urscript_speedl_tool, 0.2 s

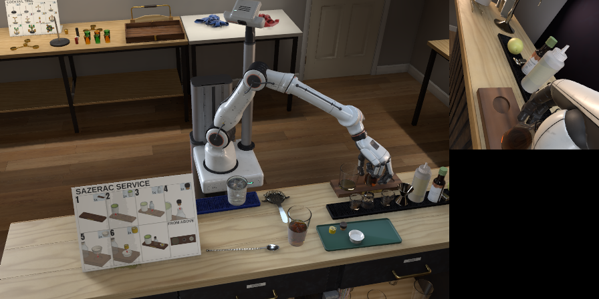R 630 1247 1565, 0 100 0, 82 0 -57, 62, tips 21 25 176, 34 108 178, 9 108 178, -14 57 92, -30 55 85. Base. Camera 1305, 0 58 82, 100 0 0

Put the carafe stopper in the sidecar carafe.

speedl(in_tool([-0.005, 0.002, -0.098, 0.00, 0.00, 0.00]), a=5)
rq_move(139)
set_thumb([0.000, 0.000, 0.000])
set_index([0.000, 0.000, 0.000])
set_middle([0.000, 0.000, 0.000])
set_ring([0.000, 0.000, 0.000])
set_little([0.000, 0.000, 0.000])
set_base([0.000, 0.000, 0.00])
